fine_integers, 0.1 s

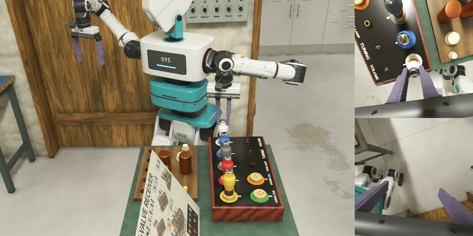R 254 -359 1146, 0 0 -100, 0 -100 0, 128. L 255 330 980, 0 0 -100, 32 -95 0, 27. Base. Camera 1426 815 1724, -74 -45 -50, -49 87 -5
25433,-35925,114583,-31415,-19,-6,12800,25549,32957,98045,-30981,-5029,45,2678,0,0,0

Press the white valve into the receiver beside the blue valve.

25436,-35923,114570,-31413,-20,-7,12800,25552,32956,98045,-30990,-5034,8,3978,-2,2,-1
